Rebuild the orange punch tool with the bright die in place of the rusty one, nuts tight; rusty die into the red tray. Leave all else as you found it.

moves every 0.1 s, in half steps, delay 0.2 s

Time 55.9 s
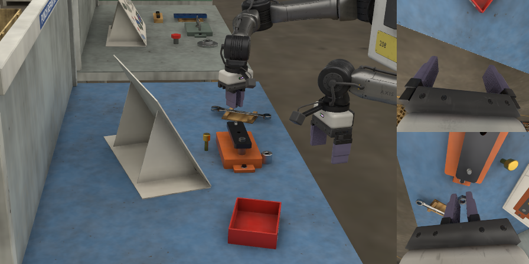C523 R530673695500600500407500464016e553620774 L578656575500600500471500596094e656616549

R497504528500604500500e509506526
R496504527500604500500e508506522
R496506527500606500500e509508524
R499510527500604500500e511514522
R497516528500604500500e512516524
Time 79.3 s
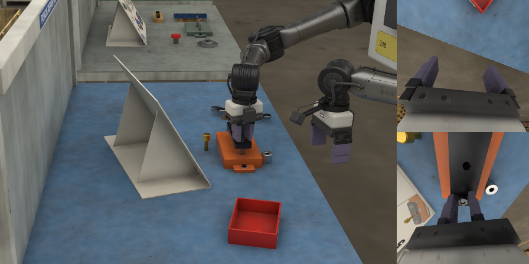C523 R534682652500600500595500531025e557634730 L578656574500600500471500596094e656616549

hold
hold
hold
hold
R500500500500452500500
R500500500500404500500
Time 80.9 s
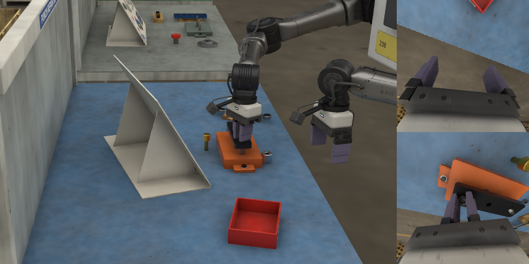C523 R534682652500600500435500576016e554627731 L578656574500600500471500596094e656616549

R500500500500382500500
R500500500500382500500
R500500500501382502500e497488497
R500500500500382500500
R500500500500380500500
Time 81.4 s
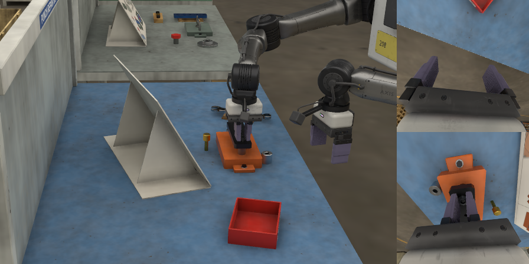C523 R534682652500600500406500467016e554624730 L578656574500600500471500596094e656616549

R500500500500380500500e498488501
R500500500500382500500
R500500500500380500500
R500500500500380500500
R500500500500382500500e498490501
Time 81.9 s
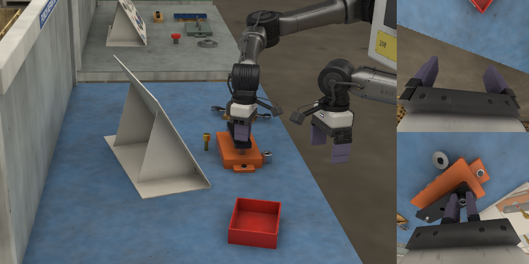C523 R534682652500600500486500401016e553621730 L578656574500600500471500596094e656616549

R500500500500382500500
R500500500500390500500
R500500500500430500500
R500500500500474500500
hold
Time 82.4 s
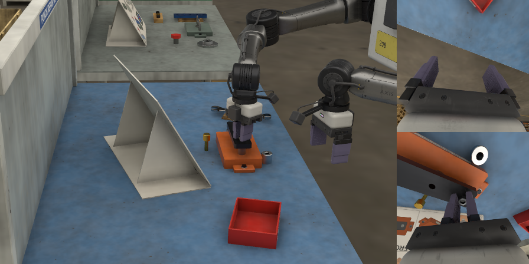C523 R534682652500600500572500431016e553620730 L578656575500600500471500596094e656616549

hold
R500500500500498500510
R500500500500498500509
hold
R500500500500510500500
R500500500500550500500e499496496
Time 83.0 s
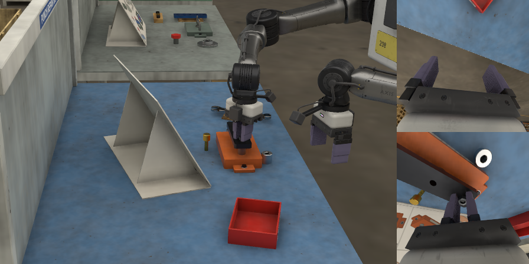C523 R534682652500600500574500433025e553620730 L578656574500600500471500596094e656616549

R500500500500592500500
R499500498500614500500
R500502500500618500500
R500500500500620500500e500504497
R500500500500618500500
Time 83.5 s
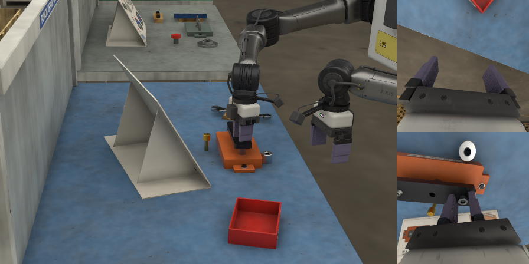C523 R534682652500600500516500401025e553621730 L578656574500600500471500596094e656616549

R500500500500618500500
R501502502500618500500e501510502
R500500500500618500500
R500500500501620502500
R500500500501620502500e501504502
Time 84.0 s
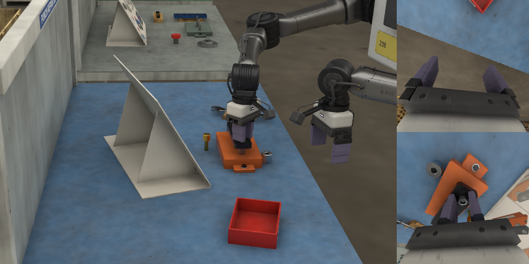C523 R535682652500600500420500440025e554623730 L578656575500600500471500596094e656616549

R500500500500620500500
R500500500498618501500
R500502500500618500500
R500500500500618500500e503508500
R500500500500620500500
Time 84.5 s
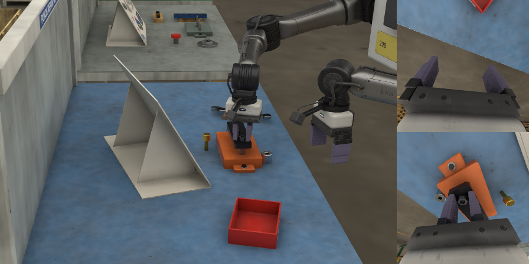C523 R534682652499600500410500543025e554626730 L578656575500600500471500596094e656616549

R500500500498620501500
R500500500500618500500e503512500
R500500500500618500500
R500500500500620500500
R500500500500620500500e504512502
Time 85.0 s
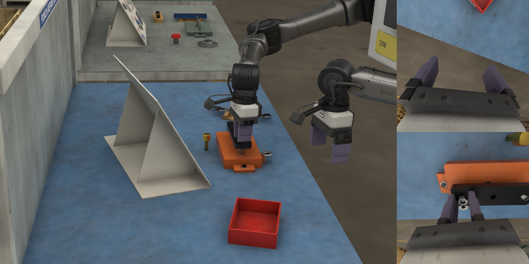C523 R534682652500600500497500600025e555629730 L578656575500600500471500596094e656616549

R500500500500618500500
R500500500498618501500
R500500500500610500475e504514499
R500500500500570500500
hold
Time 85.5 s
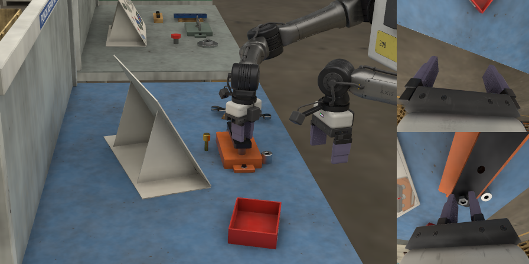C523 R534682652500600500587500550025e556633730 L578656574500600500471500596094e656616549

R500500500500504500500
R500500500500494500500
R500500500500456500500
R500500500500414500500
R500500500500392500500e494484499
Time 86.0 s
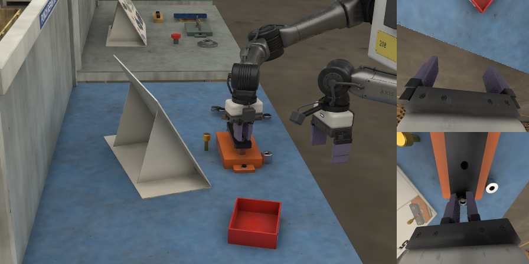C523 R534682652500600500594500535017e556633730 L578656575500600500471500596094e656616549

R500500500500388500500
R500498500500388500500
R500498500500390500500e494482499
R500498500500390500500
R500498500500390500500
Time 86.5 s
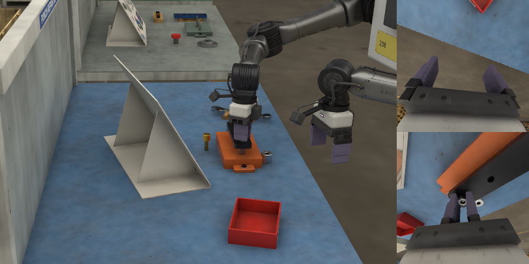C523 R534682652500600500523500597016e555629731 L578656574500600500471500596094e656616549

R500498500500390500500
R500498500500390500500e496484498
R500498500500390500500
R500498500501388502500
R500498500501388502500
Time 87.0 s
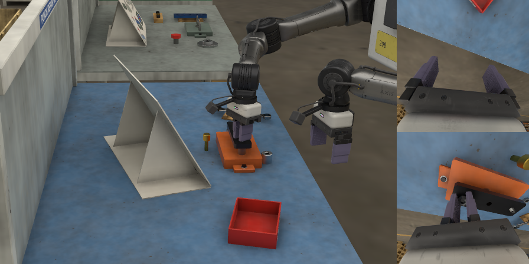C523 R534682652500600500430500571016e554626730 L578656574500600500471500596094e656616549

R500498500500390500500e496486498
R500498500502390499500
R500498500500390500500
R500498500500390500500
R500498500500390500500e497488497
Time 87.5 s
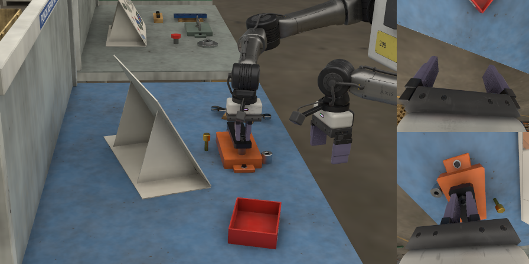C523 R534682652500600500403500477016e554623730 L578656575500600500471500596094e656616549

R500498500500388500500
R500498500500390500500
R500498500500388500500
R500498500500388500500e498488501
R500498500500390500500
